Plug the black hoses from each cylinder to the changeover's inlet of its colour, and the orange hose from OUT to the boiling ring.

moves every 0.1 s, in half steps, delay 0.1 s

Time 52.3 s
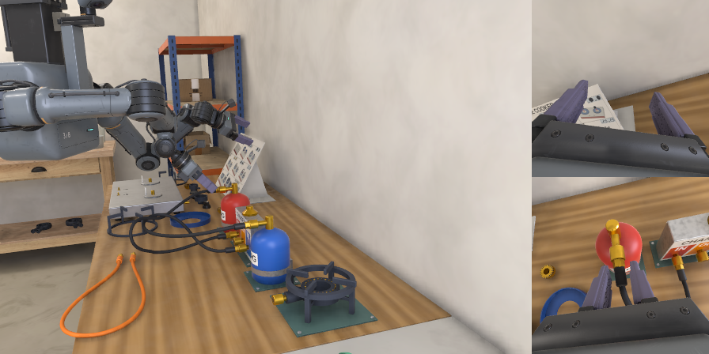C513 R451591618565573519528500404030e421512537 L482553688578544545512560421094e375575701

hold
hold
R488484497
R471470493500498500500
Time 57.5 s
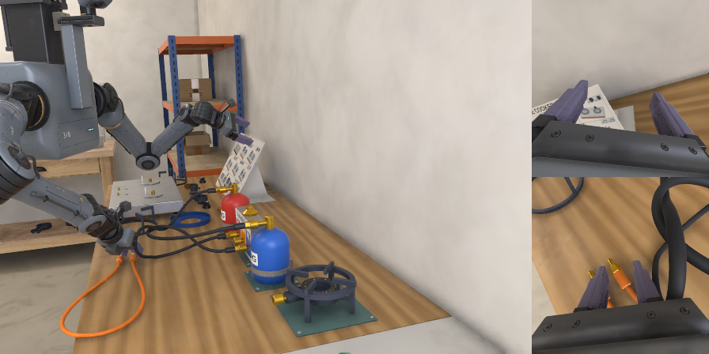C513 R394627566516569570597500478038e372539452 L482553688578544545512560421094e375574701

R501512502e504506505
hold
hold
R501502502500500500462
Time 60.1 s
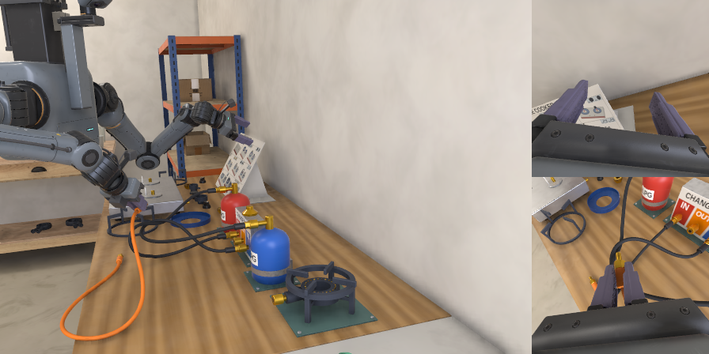C513 R410585550521565573596501471015e353516441 L482553688578543545512560421094e374574701

R569520518498538501500
R566526517498538501500
R562528517498536501500
R557530517498536501500
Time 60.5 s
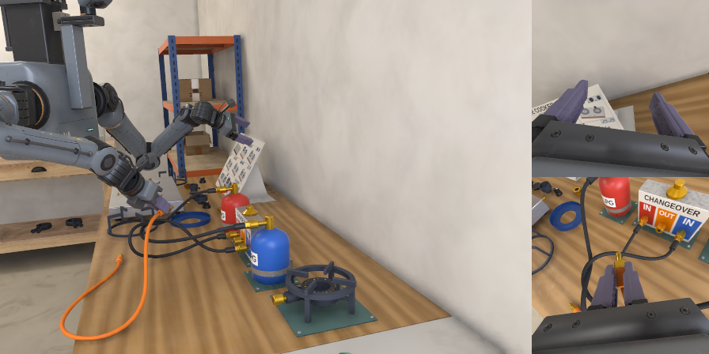C513 R426589553540566563584501445015e366519445 L482553688578543545512560421094e375574701

R556532520496538502500
R558538523496538502500e579524547
R561540526496538502500e583524556
R557540526497536503500
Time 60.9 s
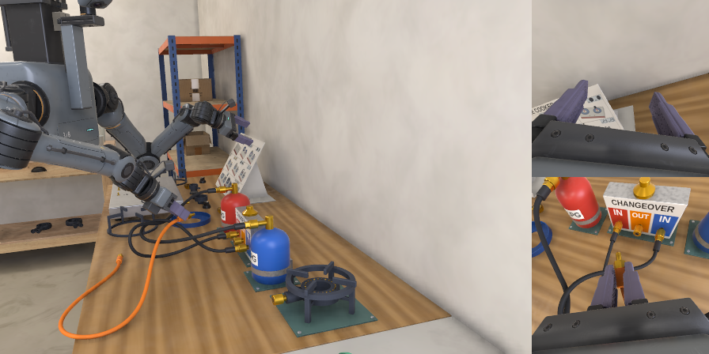C513 R438597558555568548565501424015e381524453 L482553688578544545512560421094e375574701

R551542524497536503500
R546544522499536503500
R542548521499536503500
R533556521498526501500
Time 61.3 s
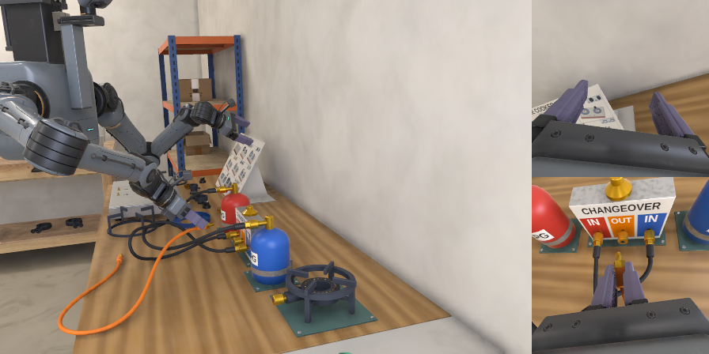C513 R450606563564570530542501409015e396531467 L482553688578543545512560421094e374574701

R525560518498512501500
R512552508
R503538501500502500500
R500520500
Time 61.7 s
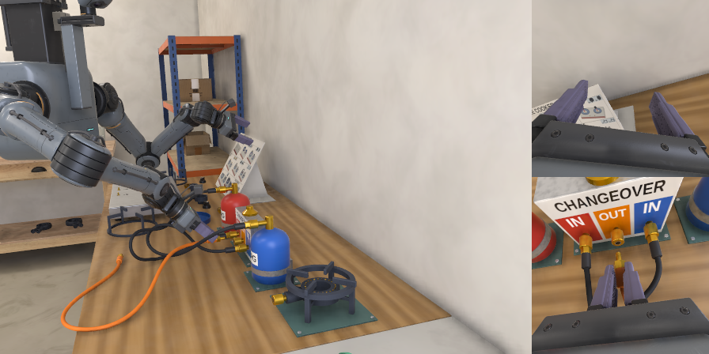C513 R456618567567571521530500405015e402539476 L482553688578543545512560421094e374574701

R498508501
hold
hold
R510498502e507494506
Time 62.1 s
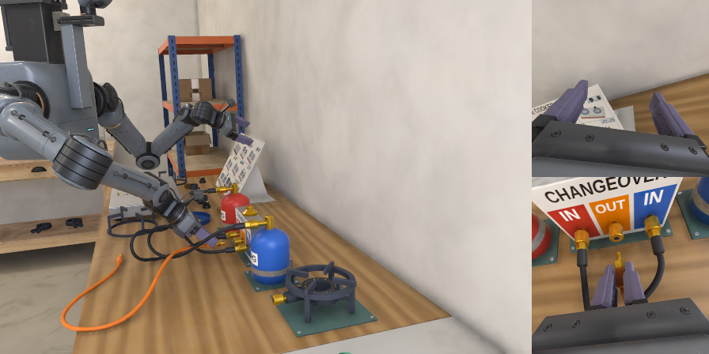C513 R456621567567571521530500404015e402540477 L482553688578543545512560421094e374574701

R522498506
R527498508
R527498508
R523500508
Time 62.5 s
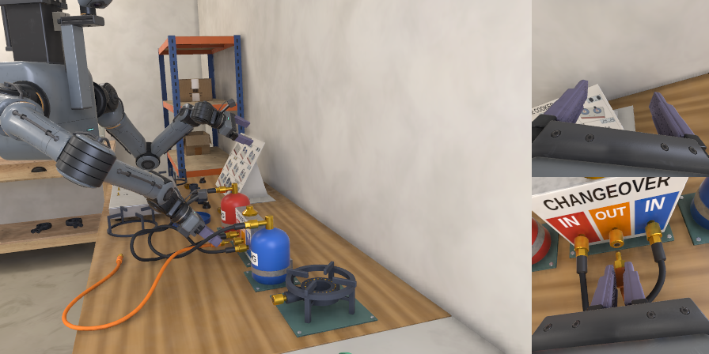C513 R460621568567571521530500405015e403540479 L482553688578543545512560421094e375574701

R520500507
R518498506
R512496503
R512496502
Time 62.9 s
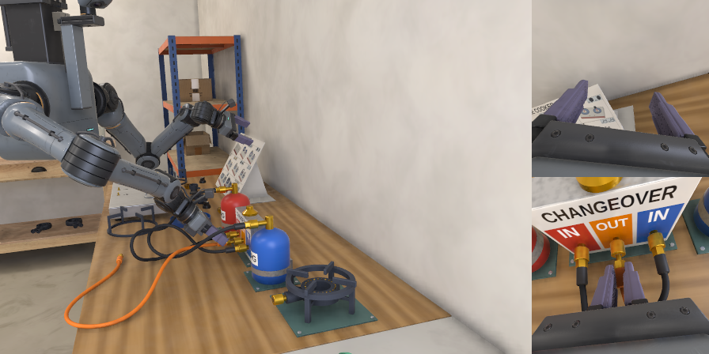C513 R464621569567571521530500405015e405540481 L482553688578544545512560421094e375574701

hold
R510496502501500497500
hold
hold
R519494505
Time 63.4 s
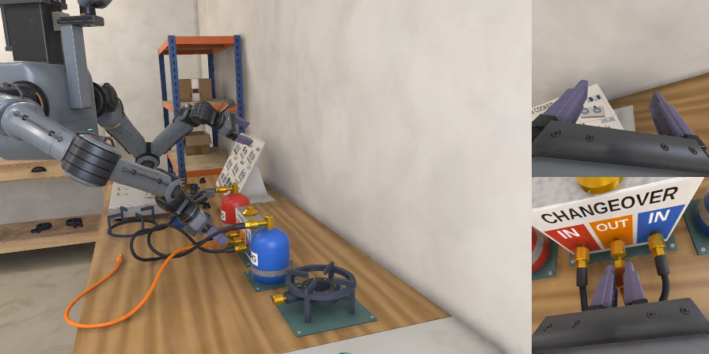C513 R464621569566572521530500405015e405540481 L482553688578544545512560421094e375574701

R531492506502500495500
R534490507
R538488508
R543486510501502493500
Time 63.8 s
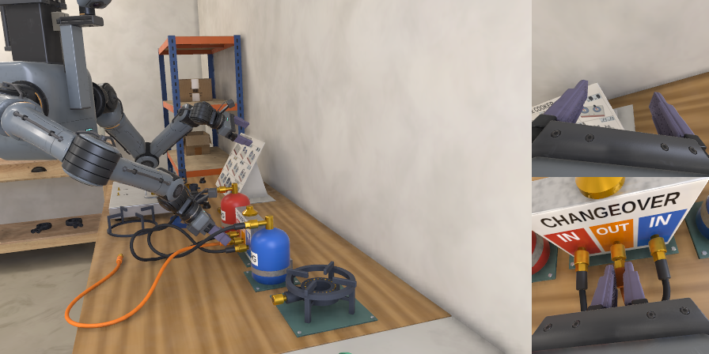C513 R466621569566572522531500405015e405540482 L481554688578544545512560421094e374574701

R541486509
hold
R540484507504502490500
hold
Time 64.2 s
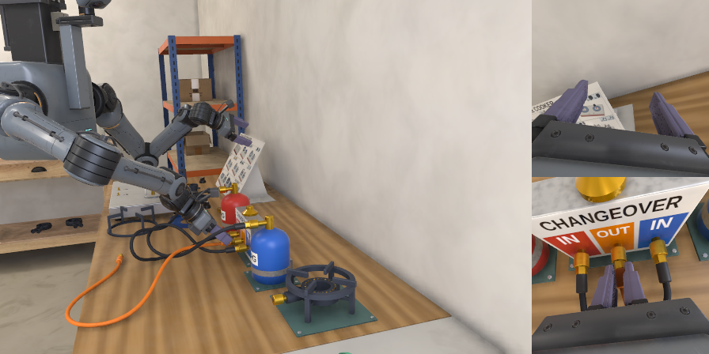C513 R466621570566572521531500405016e406540483 L481554688578544545512560421094e374574701

hold
R528488505503502492500
R516490502502502495500
R504494500
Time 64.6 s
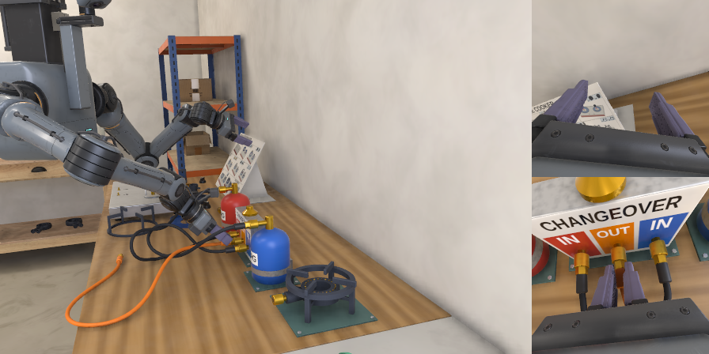C513 R466621570566572521531500405015e406540483 L481554688578544545512560421094e374574701

R495496498
R495496498501500497500
R495496498500500500515
hold
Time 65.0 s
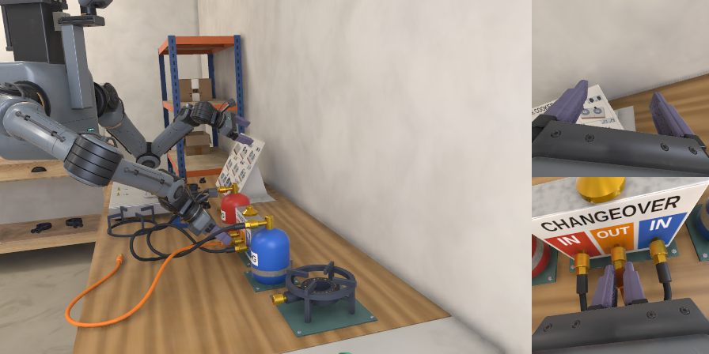C513 R466621570567571522530500405015e405540482 L482553688578543545512560421094e375574701

hold
R495498498
hold
hold
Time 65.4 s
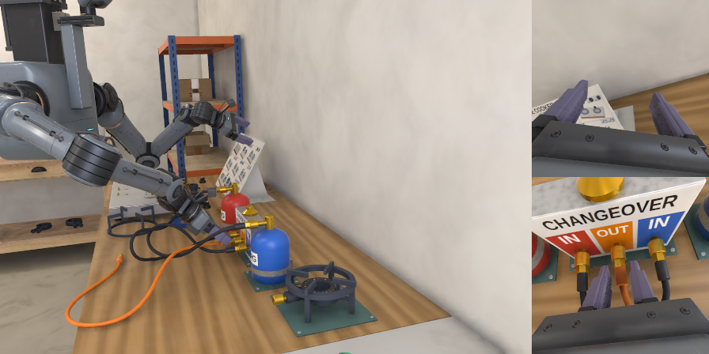C513 R466620569567571521530500405031e405540481 L482553688578544545512560421094e375574701

R490482496
R479462492
R468446481500498500500
R459440474500492500500
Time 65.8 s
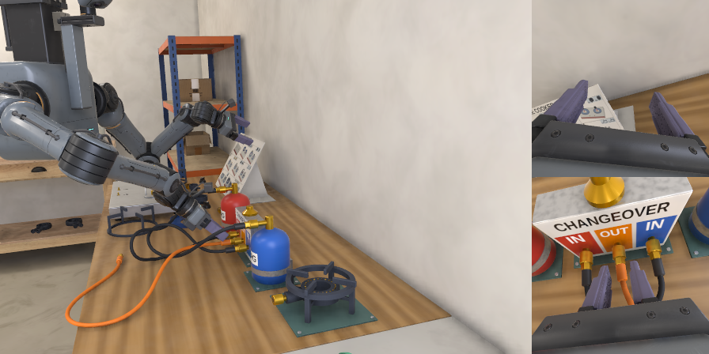C513 R462614568567571522530500405031e404539479 L482553688578544545512560421094e374574701

R451440467500482500500
R446444464499470498500e452448427
R439450459499464498500
R435450454502462499508
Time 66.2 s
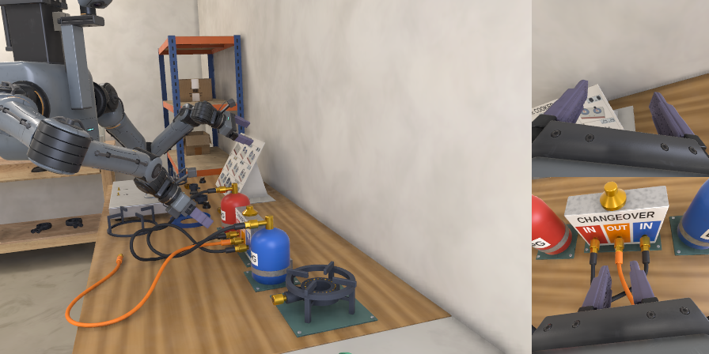C513 R451602561563570532546499411031e396530466 L482553688578544545512560421094e374574701

R429454452502462499500
R428458453502464499500
R428464454502464499500
R427470455500462500500
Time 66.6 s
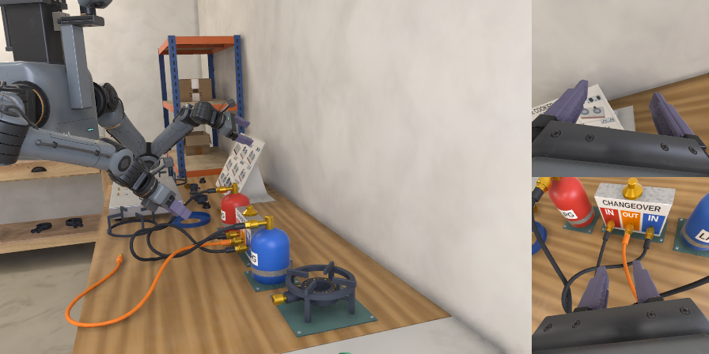C513 R435592550553569549569500427039e375521449 L482553688578544545512560421094e374574701

R422480455500462500500
R421488458501462502500
R418498461501462502500
R420508465500464500500
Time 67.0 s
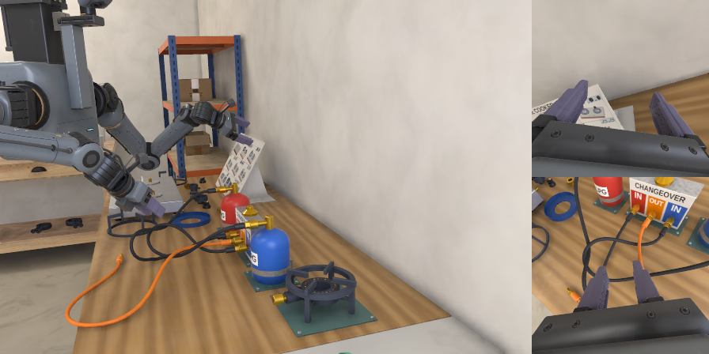C513 R418588541536569562586500450039e351517441 L482553688578544545512560421094e374574701

R423520477500464500500
R424530489501464502500
R425546504499468503500
R425562519498476501500
